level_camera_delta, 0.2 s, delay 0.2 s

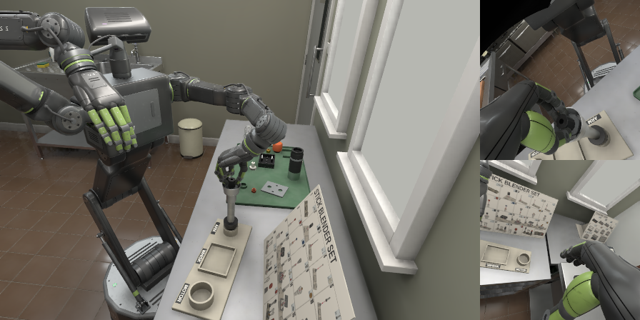R -265 279 563, 0 100 0, 78 0 -63, 96, tips 15 -12 123, 21 106 124, 4 106 125, -13 107 122, -28 104 102. L -8 494 710, -1 100 0, 97 0 -26, 16, tips 15 -31 124, 24 -63 125, 6 -61 124, -10 -43 56, -22 -42 51. Base. Camera 721, 2 51 86, 100 -3 0

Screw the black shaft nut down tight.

R501500501500500500500 L501503501501503499509t500505500i500495500m500496500r500500500l500500500 B500500500
